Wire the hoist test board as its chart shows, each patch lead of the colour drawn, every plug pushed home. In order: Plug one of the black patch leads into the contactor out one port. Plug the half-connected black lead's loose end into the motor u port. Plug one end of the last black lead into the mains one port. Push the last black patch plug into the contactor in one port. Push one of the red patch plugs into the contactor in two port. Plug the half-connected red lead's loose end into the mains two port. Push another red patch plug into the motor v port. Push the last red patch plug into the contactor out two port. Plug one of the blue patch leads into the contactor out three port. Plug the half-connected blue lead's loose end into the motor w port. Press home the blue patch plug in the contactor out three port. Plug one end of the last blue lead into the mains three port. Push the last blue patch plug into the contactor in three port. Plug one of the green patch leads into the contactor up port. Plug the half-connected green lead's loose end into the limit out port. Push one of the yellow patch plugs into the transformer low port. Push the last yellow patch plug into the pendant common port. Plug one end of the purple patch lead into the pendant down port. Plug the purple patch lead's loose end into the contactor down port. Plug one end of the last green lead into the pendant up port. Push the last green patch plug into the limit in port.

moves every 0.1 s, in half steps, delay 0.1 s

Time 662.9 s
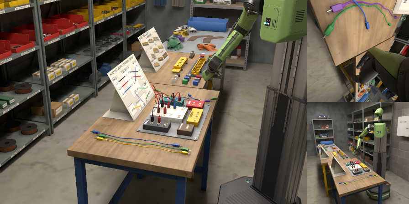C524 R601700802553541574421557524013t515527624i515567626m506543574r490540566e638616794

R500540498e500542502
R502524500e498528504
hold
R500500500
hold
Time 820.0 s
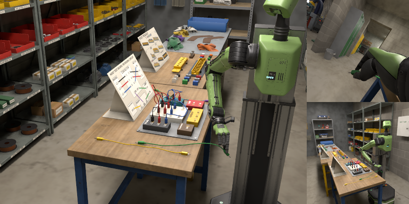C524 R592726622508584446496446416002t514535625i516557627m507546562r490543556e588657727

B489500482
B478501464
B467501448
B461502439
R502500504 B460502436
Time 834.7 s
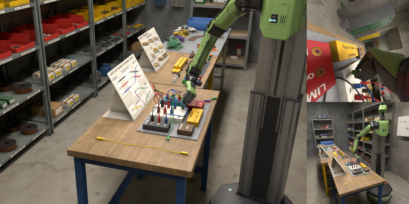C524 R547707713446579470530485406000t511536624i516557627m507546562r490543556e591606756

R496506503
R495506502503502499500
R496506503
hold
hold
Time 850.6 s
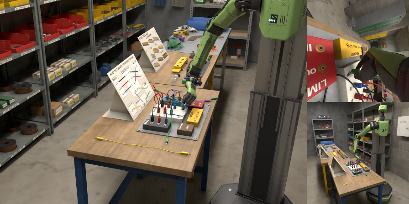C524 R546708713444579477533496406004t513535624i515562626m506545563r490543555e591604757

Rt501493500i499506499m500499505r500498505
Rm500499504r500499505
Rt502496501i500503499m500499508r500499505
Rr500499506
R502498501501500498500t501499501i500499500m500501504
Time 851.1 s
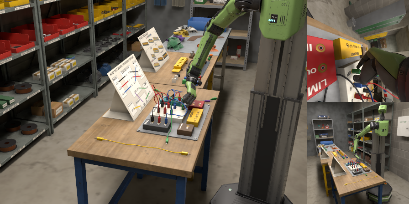C524 R546708713444579477533496406012t514528624i515567625m507543570r490541562e591604757

R504492502500498496500m500500502r500499504
R507486504502498492500m500500502
R513478509502496487500i500499500r500500501
R519470511499494484500m500500502
R523464511495492482500
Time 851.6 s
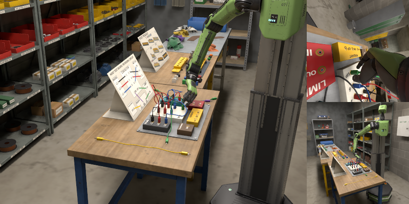C524 R549704715451584476535494406013t514527625i515567625m507543573r490540566e587597760

R528462511494490481500
R531460513490488480500
R531460513487488480500
R531460513484488483500
R531462513482488487500
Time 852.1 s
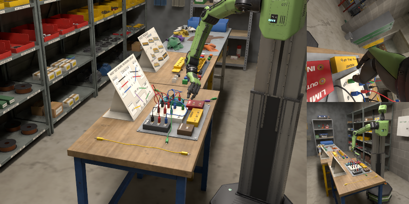C524 R558694718469588464541479411012t514527625i515567625m507543574r490540566e583588763

R532462516478490491500
R531462515475490497500
R530464512473492500500
R528468507473496500500
R525474494473500500500
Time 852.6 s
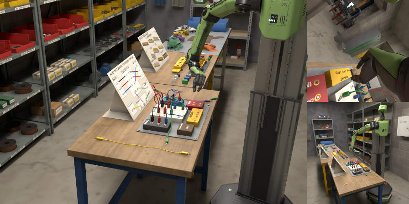C524 R566684720475579444547459422012t514527625i515567625m507543574r490540566e586588764

R520480481476502499500
R516488463478506496500
R510496447480508495500
R505500440483508494500
R502500441486508493500
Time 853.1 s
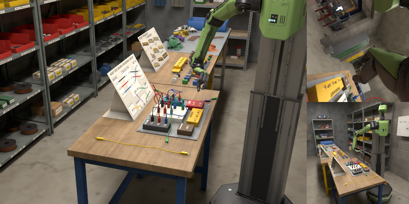C524 R569681710474567431541443429012t514527625i515567625m507543574r490540566e592594763

R500498451489504495500
R498496463493502496500
R497496474494500499500
R497494479
R496494480496500500500
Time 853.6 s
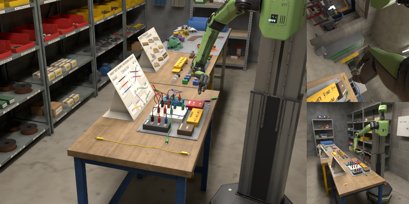C524 R569680700474563427538437432012t514527625i515567625m507543574r490540566e593598761

R495494482496500500500
R496496485496500500500
R497496488
R499498493498500499500
hold
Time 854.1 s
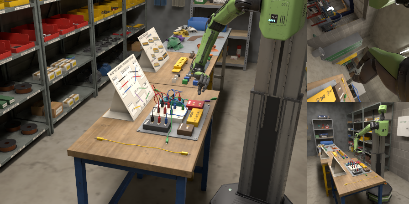C524 R568679697475561425538435434012t514527625i515567625m507543574r490540566e592599761

hold
R500496487503498504500
R498492472504494506500
R495488460506492510500
R494486453507490512500
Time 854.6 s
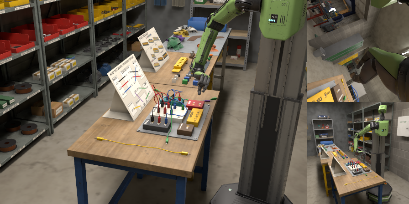C524 R568678692475562425543438434012t514527625i515567625m507543574r490540566e590597761

R495482446508488515500
R493478445508486515500
R492476447506486514500
R491476451506484514500
R490476453507484512500
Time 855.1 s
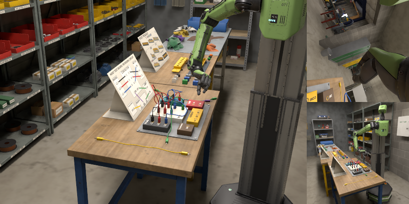C524 R566672678475563427558449436012t514527625i515567625m507543574r490540566e580591760

R486476455507484512500
R483478458506484514500
R479478461505484513500
R476478464505484512500
R471478464507484512500
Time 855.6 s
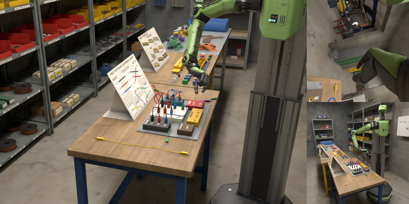C524 R561667667478565427572461443012t514527625i515567625m507543574r490540566e566585755

R468478466507484512500
R466478465507484512500
R465476467507484512500
R465474467507484512500
R463474466507484512500
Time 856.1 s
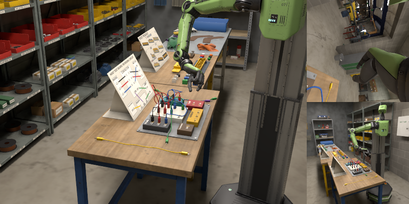C524 R552661659482568429584473453012t514527625i515567625m507543574r490540566e551576745

R461472465506484514500
R461472465508484515500
R461470465508484515500
R462468464509484513500
R464468465509484513500
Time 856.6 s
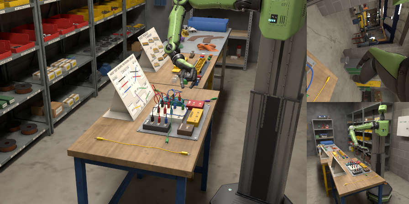C524 R542653650484571431593487465012t514527625i515567625m507543574r490540566e540564732

R468470469507486512500
R473474473505490512500
R478478481505492509500
R485484486504494506500
R493492492
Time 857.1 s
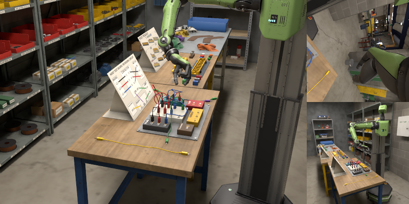C524 R535647643484573434596498474012t514527625i515567625m507543574r490540566e534555722

hold
hold
hold
R501500498501506498500
R502502496502512496500
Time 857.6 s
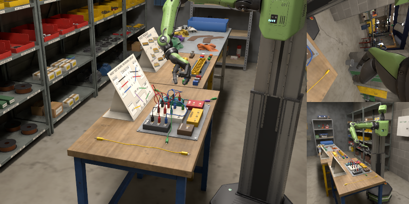C524 R535647643483573434596497472012t514527625i515567625m507543574r490540566e534555722

R504504497501516494500
R504504495501520494500
R505504494500524491500
R506504492501526489500
R507504490499526488500
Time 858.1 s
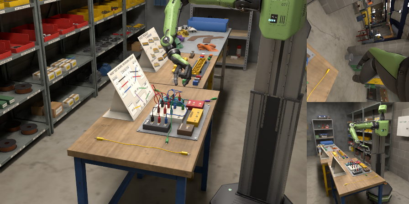C524 R535648642476576439589491455012t514527625i515567625m507543574r490540566e537559727

R507504490499526488500
R509504491500526487500
R507502490500526487500
R508500488498526486500
R508500488498524486500
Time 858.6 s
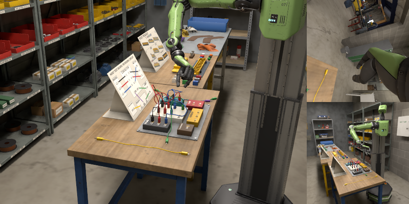C524 R537649639472578445574481435012t514527625i515567625m507543574r490540566e541566733

R508500488498524486500
R508500488498524486500
R510500489496524485500
R508498488496524485500
R509496487496524485500
